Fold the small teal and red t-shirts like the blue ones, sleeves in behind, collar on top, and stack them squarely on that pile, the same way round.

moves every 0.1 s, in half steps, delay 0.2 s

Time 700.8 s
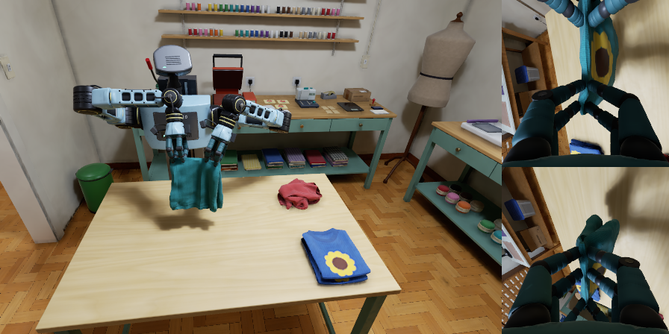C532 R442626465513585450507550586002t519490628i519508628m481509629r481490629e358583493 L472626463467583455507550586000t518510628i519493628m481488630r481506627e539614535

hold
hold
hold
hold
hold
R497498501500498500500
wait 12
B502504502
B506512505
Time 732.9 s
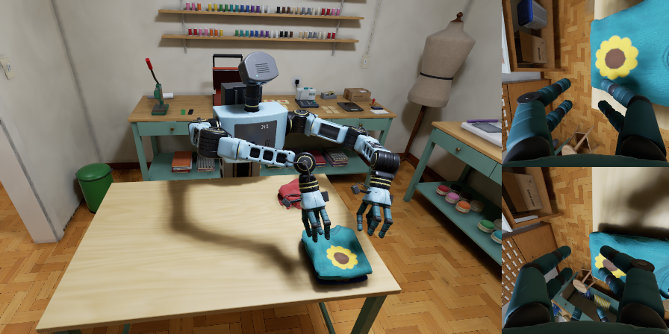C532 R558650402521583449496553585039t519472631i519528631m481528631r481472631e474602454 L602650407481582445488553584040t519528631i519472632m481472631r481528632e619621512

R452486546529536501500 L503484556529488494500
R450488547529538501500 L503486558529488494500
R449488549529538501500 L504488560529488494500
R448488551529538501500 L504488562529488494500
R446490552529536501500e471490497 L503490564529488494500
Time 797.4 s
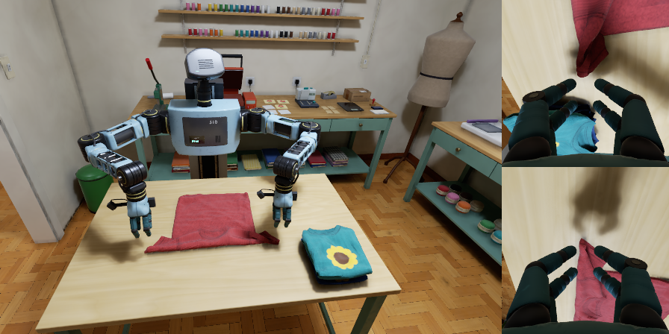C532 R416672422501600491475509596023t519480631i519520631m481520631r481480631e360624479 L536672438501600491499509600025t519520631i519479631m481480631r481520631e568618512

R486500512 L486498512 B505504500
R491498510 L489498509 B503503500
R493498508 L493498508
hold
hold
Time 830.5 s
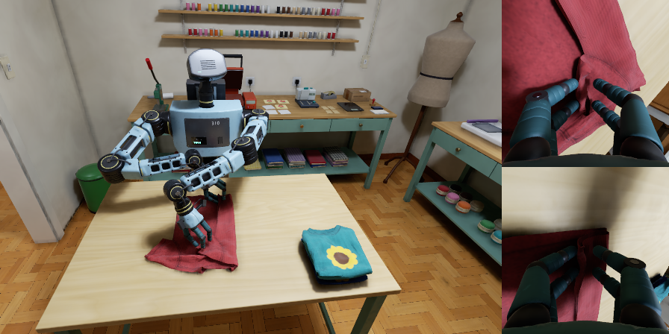C532 R474690493547588499588453512021t519481631i519519631m481518631r481481631e375644474 L465689426539591484576459449020t519518632i519482632m481482631r481518631e501625484

R495452503 L493454502
L497472503
L501488503
hold
hold
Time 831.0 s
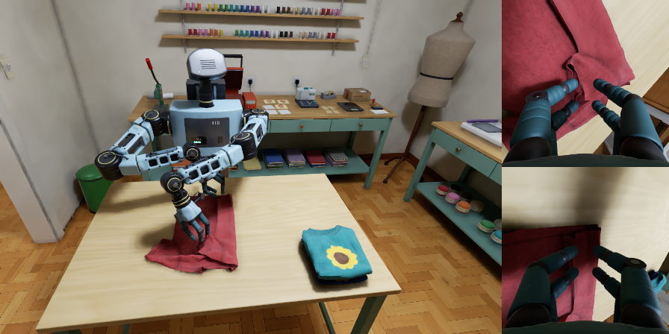C532 R473681493547588499588453512020t519482631i519518631m481518631r481482631e374640473 L464681427539591484576459449020t519518631i519482632m481482631r481518631e501620484

hold
R496498501t500498500i500502500m500502500r500498500 L503496503t500502500i500498500m500498500r500502500
R489496496501502503500 L506494502499498502500
R478492491500504506500 L511490504498494506500
R466488487501504511500 L515484505498492508500
R452484481502504515500 L520478509498490512500
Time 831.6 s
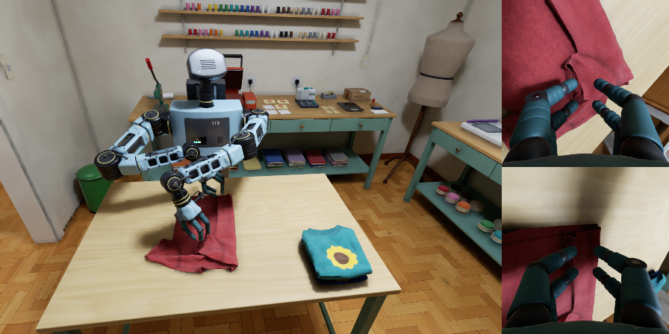C532 R472681492547588499588454512022t519481631i519519631m481519631r481481631e373639474 L464680426539591484576459449023t519520631i519481632m481481631r481519631e501620484

R439480473504506520500e463464509 L524474510498488514500
R428476463505508525500e458458512 L527470515498484518500
R420476456506510527500 L528468519498480520500
R416476448506510529500 L524470522498478520500
R413478443505510531500 L521474526500478521500
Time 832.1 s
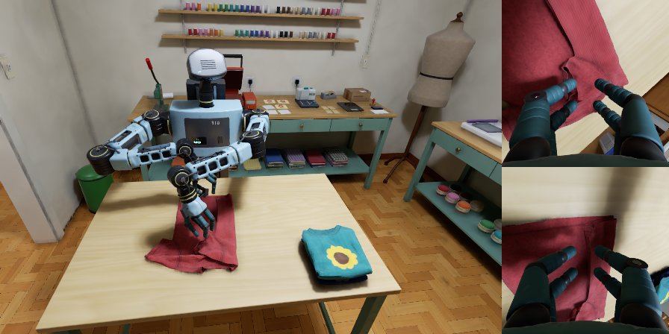C532 R462678487537593499593463507024t519480631i519520631m481520631r481480631e367634475 L468676428532594486583465456024t519520631i519480632m481480631r481520631e510617483

R415482438506512529500 L514482529500480521500
R416488434504514526500 L506490535500478521500
R416492427502516521500 L498496554500478519500
R412494420500518519500 L490498572503478518500e549498509
R412494412499518516500 L485498594503480516500
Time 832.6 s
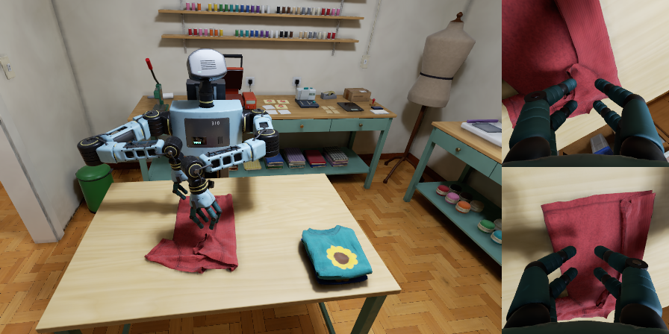C532 R443674475518598502598482498024t519480631i519520631m481520631r481480631e358628480 L471671433520597488593478470024t519520631i519480632m481480631r481520631e523615483

R416494407500520515500 L480498609505480516500
R425494405500520515500 L479500621505480516500
R435496406498520514500 L478500623505480516500
R455496410498520514500e512490487 L479500615505480516500
R471498418498518512500 L476500604506480514500
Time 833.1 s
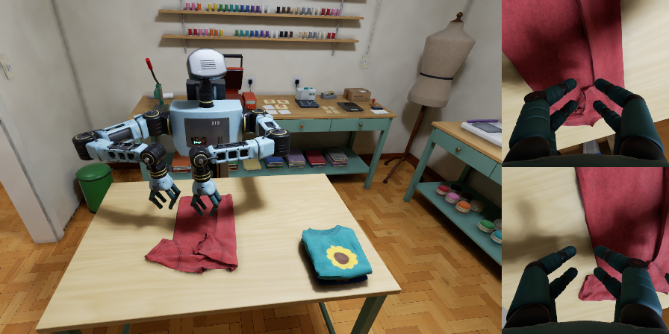C532 R425673457508600501599493485024t519480631i519520631m481520631r481480631e351626486 L468671452509599492598490484024t519520631i519480632m481480631r481520631e534615485

R490502424499518510500 L469504591505482510500
R501506429498516506500 L458508579506484506500
R508512433497516503500 L442514570505486504500e456506486
R511516438497516501500 L428518561506486502500e438506483
R512522441497516501500 L416524555506486502500e417508482
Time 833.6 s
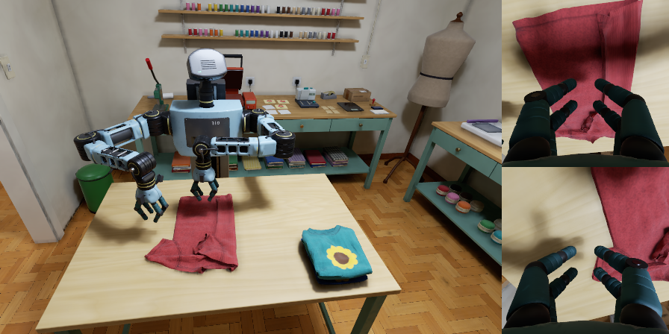C532 R419673440500600501596500473024t519480631i519520631m481520631r481480631e355625482 L462672473501600495600499498024t519520631i519480632m481480631r481520631e537618486

R512526443498514499500 L409528549506486502500
R510526449498514499500e534508479 L410530541504488501500
R510524455498512499500 L416528534504490501500
R511520466497510501500 L427524525501492503500
R510518474497508501500 L442520519501494503500
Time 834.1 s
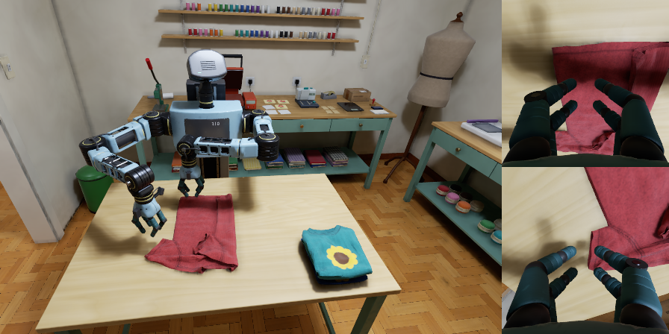C532 R420677427500600501593500462024t519480631i519520631m481520631r481480631e362627477 L445677484501600499600499508024t519520631i519480632m481480631r481520631e521619482

R507512483 L458514512
R506508489 L472508508499496502500
R503504497498502499500 L486504506
hold
hold
